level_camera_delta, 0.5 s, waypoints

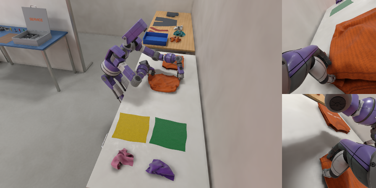R 131 1131 1658, 0 100 0, 83 0 56, 35, tips 15 22 124, 21 72 125, 4 72 125, -13 72 122. L 468 1129 1596, 0 100 0, -25 0 97, 35, tips 15 -22 124, 21 -72 125, 4 -71 126, -12 -72 122. Base. Camera 1956, 1 66 75, 100 -2 0

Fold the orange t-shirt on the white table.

R500504500500500500501t500500500i500499500m500500500r500500500 L500504500500500500501t500500500i500500500m500500500r500500500 B500500500
